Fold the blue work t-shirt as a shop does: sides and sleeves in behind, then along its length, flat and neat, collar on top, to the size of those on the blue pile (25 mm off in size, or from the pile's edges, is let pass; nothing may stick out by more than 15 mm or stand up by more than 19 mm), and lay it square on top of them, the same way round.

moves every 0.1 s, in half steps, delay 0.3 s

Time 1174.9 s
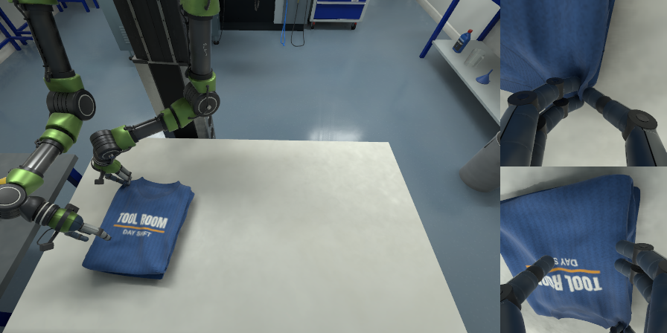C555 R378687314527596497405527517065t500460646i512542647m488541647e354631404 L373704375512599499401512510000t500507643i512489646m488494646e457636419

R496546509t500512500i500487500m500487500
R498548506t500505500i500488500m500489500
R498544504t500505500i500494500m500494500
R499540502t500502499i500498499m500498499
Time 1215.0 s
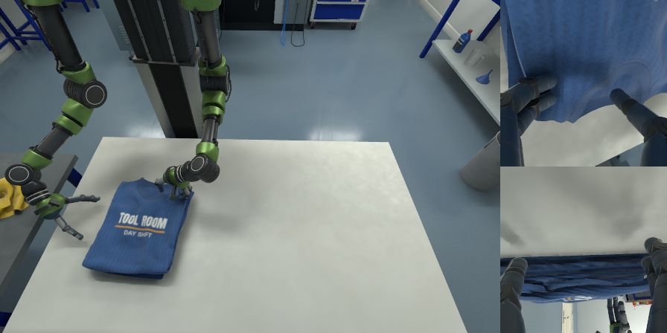C555 R348709340562578501500499600126t500425646i512574647m488574647e352636428 L425700361460592504409460509060t500539646i512462647m488461646e467635441

L503474503
L510478502501500503500m500500499
L517484501i500499500m500499500
L527488498500500504500i500499500m500499500
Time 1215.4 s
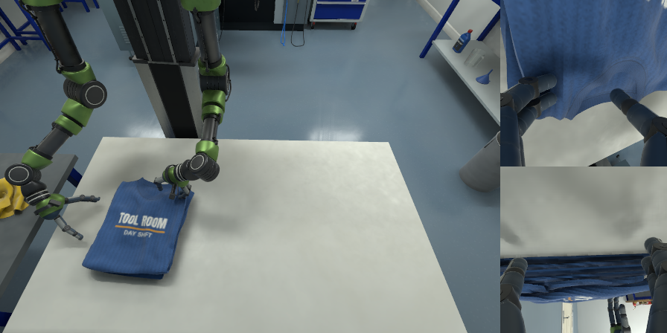C555 R348709340562578501500499600126t500425646i512574647m488574647e352636428 L425698361460591504409459509060t500539646i512462647m488462647e467635442

L534490497500500504500
L538492499499500506500
L540494498
L539498500500500504500
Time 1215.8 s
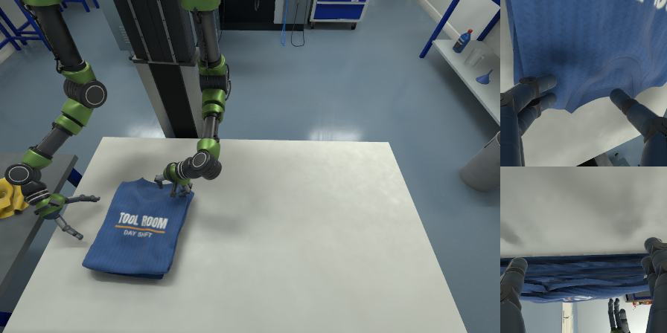C555 R348709340562578501500499600126t500425646i512574647m488574647e352636428 L427695361458591504410458509060t500539646i512462647m488462647e466635442

L539500500502500505500
L539506500502500505500
L538512499500500504500
L533518499500500504500
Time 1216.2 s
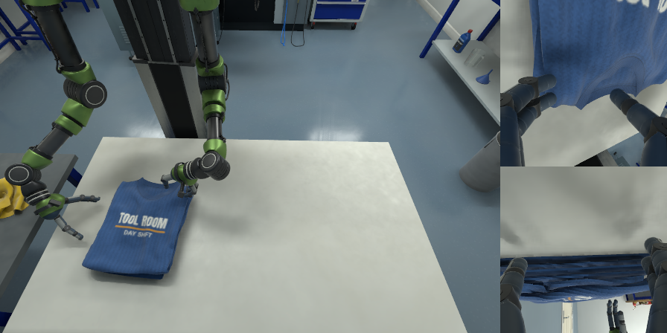C555 R348709340562578501500499600126t500425646i512574647m488574647e352636428 L433694361456590504411456509060t500539646i512462647m488462647e464635441

L528520501
L519524502501500503500
L510526502
L504528502
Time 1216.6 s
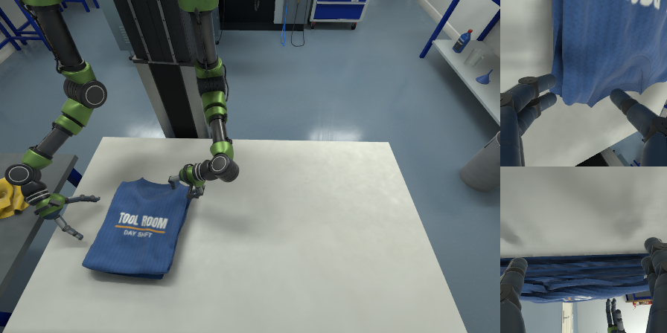C555 R348709340562578501500499600126t500425646i512574647m488574647e352636428 L438695360453588504412453508060t500539646i512462647m488462647e463635439

L499528502
L497524501
L497518501
L497510501
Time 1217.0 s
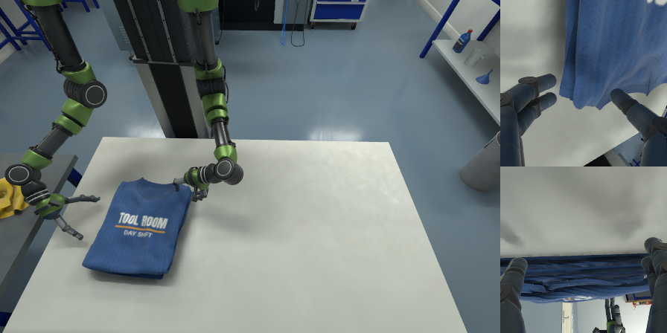C555 R348709340562578501500499600126t500425646i512574647m488574647e352636428 L440699361452587505413452508060t500539646i512462647m488462647e463635437

hold
hold
L501500503
hold
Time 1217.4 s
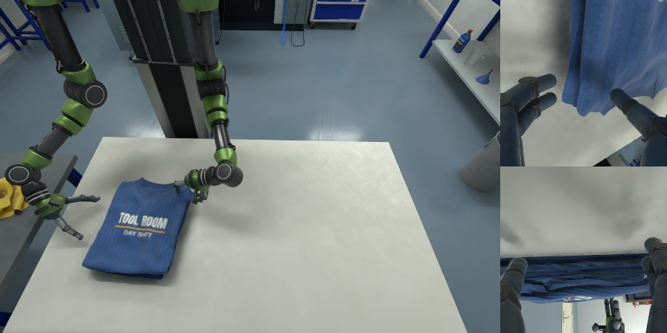C555 R348709340562578501500499600126t500425646i512574647m488574647e352636428 L440703360452588505413452508060t500539646i512462647m488462647e463635436

hold
L499500502
L499502502
L497504503
L497506503
L494506504
L492504503
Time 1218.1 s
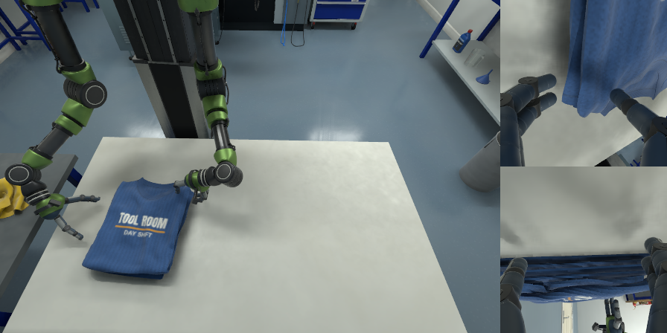C555 R348709340562578501500499600126t500425646i512574647m488574647e352636428 L440703361452588505413452508060t500539646i512462647m488462647e463635436

L489502504
L488500503
L488498503
L488496503
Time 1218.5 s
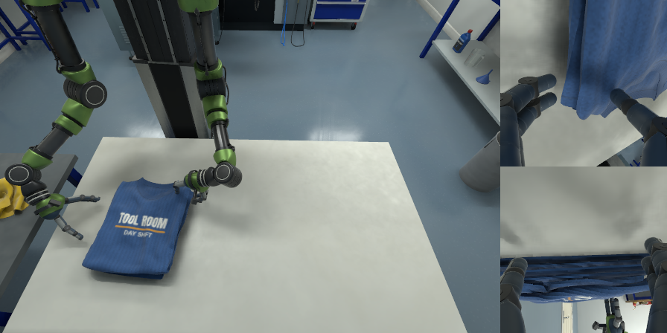C555 R348709340562578501500499600126t500425646i512574647m488574647e352636428 L439704361452588505413452508060t500539646i512462647m488462647e463635436

L488494503
L486494503
L486494503
L488494503
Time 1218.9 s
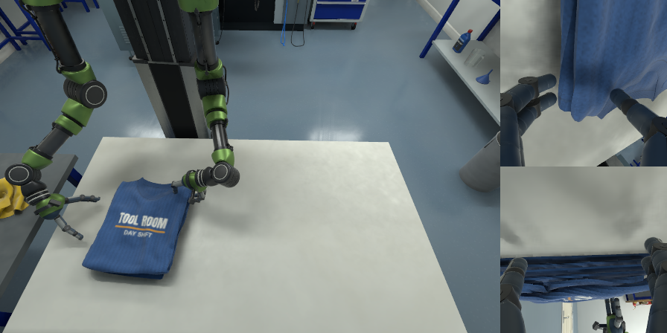C555 R348709340562578501500499600126t500425646i512574647m488574647e352636428 L437704361452588505413452508060t500539646i512462647m488462647e464635437

L489494504
L492496503
L492496503
hold
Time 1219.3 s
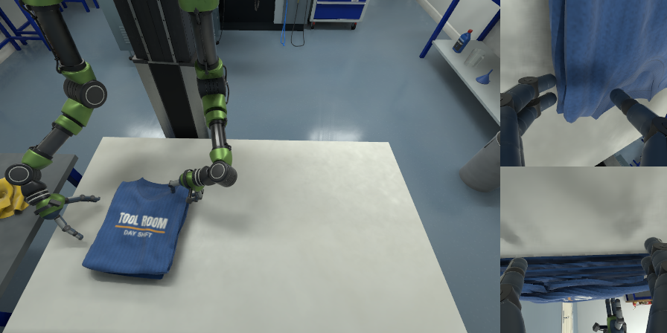C555 R348709340562578501500499600126t500425646i512574647m488574647e352636428 L435703361452588505413452508060t500539646i512462647m488462647e464635438

hold
hold
hold
L504498500
